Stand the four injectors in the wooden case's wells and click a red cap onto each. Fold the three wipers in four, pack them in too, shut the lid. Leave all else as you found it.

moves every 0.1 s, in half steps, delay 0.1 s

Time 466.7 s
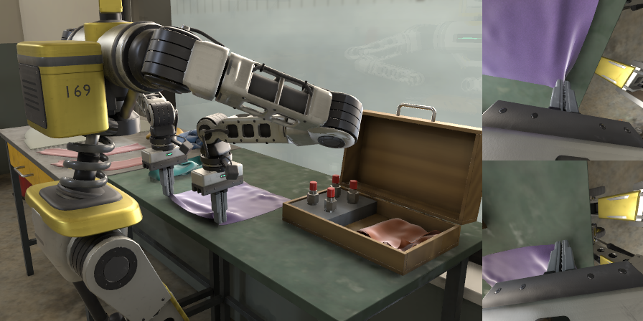C516 R484612496502600501421502438002e540545453 L447612542502600502421502439002e414539603

R485504484496500504500 L488504486
R493502493 L493502493499500501500
hold
R500500500
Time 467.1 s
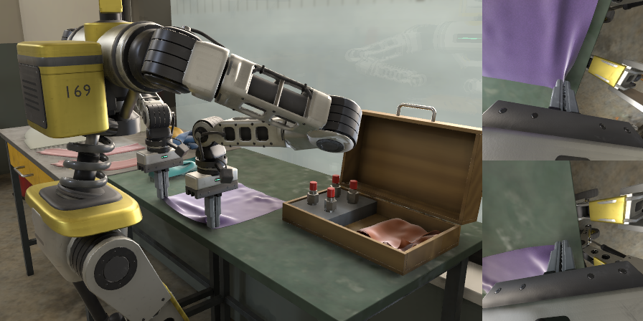C516 R482613493500600498421499438002e540546453 L445612540500600500421500438002e414540603

hold
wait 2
R500494500499500501500 L501494501499500501500
R500488500497500503500 L501488501496500504500
R501482501496500507500 L501482501495500506500
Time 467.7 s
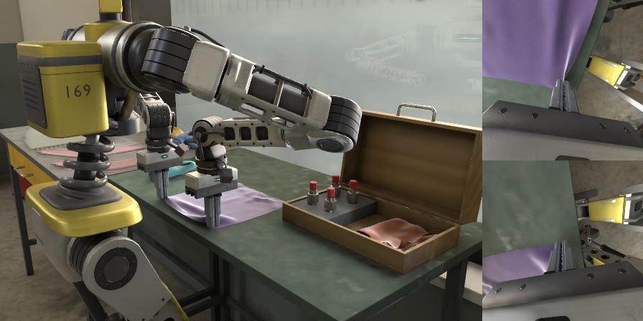C516 R482612493499600498421498438002e540545453 L445612540499600499421499438002e414539603

R503478503493500510500 L503478503493498507500
R506472505492498509500 L506474503493500510500
R507470507492498509500 L509470505493500510500
R509470508492500509500 L509470508492500509500
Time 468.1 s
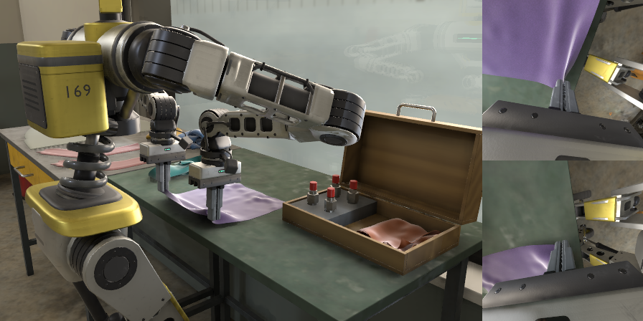C516 R483606494492599492422489438002e542541452 L447605540492600494422490438002e414535604

R510470510492500509500 L510472510492500509500
R513472512492500509500 L512472511492500509500
R517474513493500507500 L515472514492498509500
R519474515493500507500 L517474513493498507500
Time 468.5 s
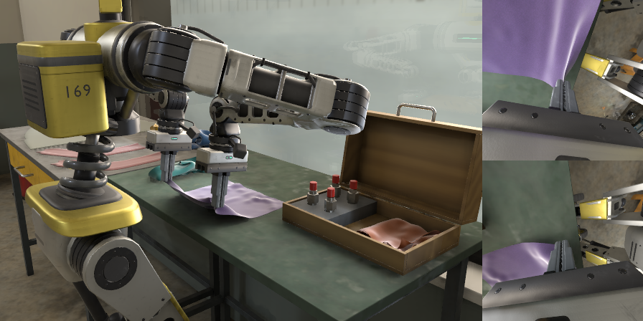C516 R485600496486598487423482439002e543537452 L449600543487598488423483439002e413531605

R518476516493500507500 L519478515496500507500
R521478519495498506500 L519480518496500507500
R522480520496498507500 L521480519495500506500
R525482520497500506500 L522482520495500506500
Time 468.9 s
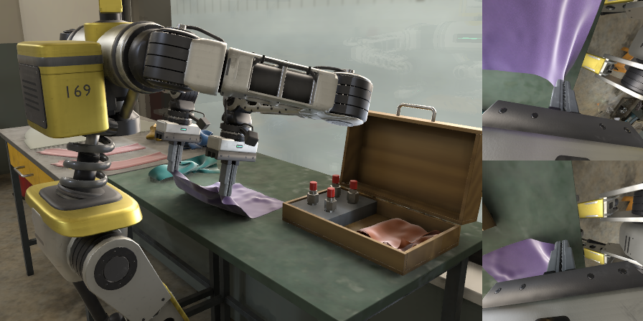C516 R490595500482597483425475439002e544534452 L453595546482597485424476439002e414528606

R526484522496500504500 L525484520496500504500
R526486522496500504500 L526486522496500504500
R526488524496500504500 L526488524496500504500
R529490524496500504500 L528490523496498504500e515486498
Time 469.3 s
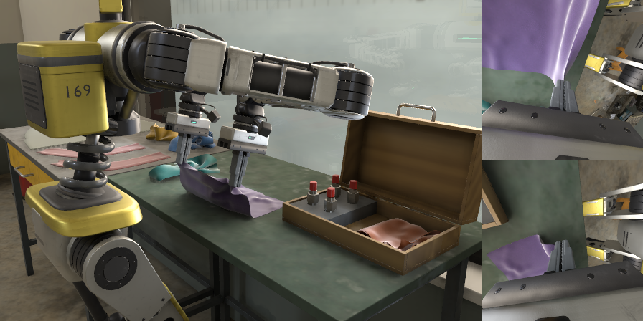C516 R495592504478596481426470440002e544532454 L458591551478596481425471440002e415526606

R529492524 L528492523499498504500e514488499
R529496524497500503500 L528496523499500504500
R528498526497498503500 L528498523497500503500
R528500526497498503500 L529500524497500503500
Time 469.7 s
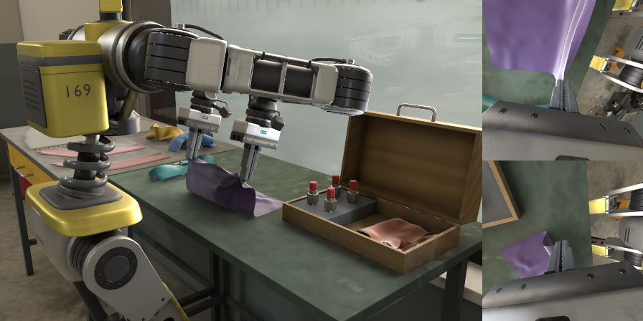C516 R502590510475594478427467441002e544531457 L465590556475595479427468440002e419525605

R531502526 L528502526
R531504526499500501500 L526506524499500501500
R529506524499500501500 L528508523499500501500
R526510524499500501500 L528510523499498501500
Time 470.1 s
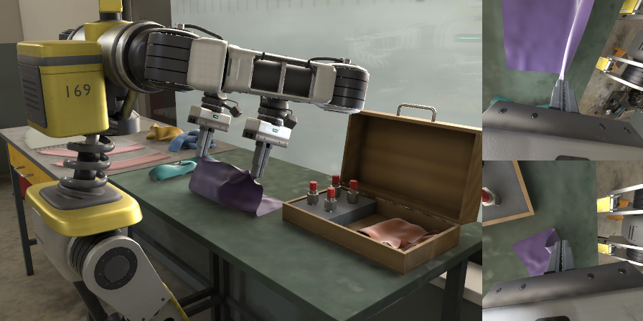C516 R509591516474594476428465441002e543531460 L472591562473594478427465441002e422525604

R525512523499500501500 L526512522499498501500
R526514522499500501500 L523514522
R526516522 L523516522
R525520520 L523518519500500503500
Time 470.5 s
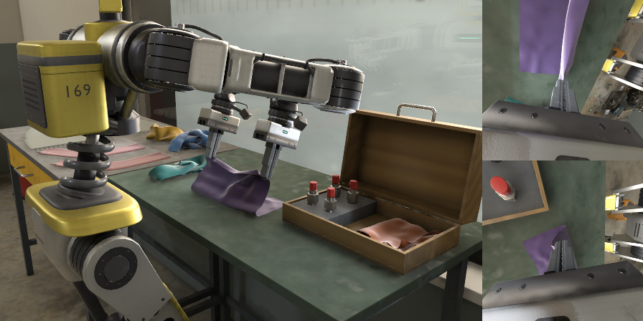C516 R514593520473593476428463441002e542532464 L476593566473593477428464440002e426527603

R522520520499498501500 L523520519
R521522519 L521524519
R519524518 L518524516
R517526513 L516526512
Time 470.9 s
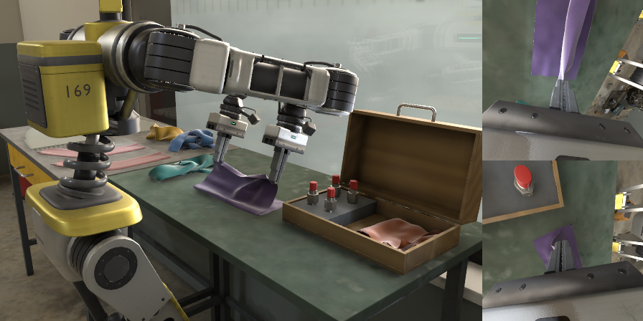C516 R520599525472593474429462441002e540534469 L482599570472593476429463441002e430530601

R515526514 L516526512e515508492
R513528512501500501500 L513528512e515506492
R512528511 L512528511500498500500
R510530510 L509530508
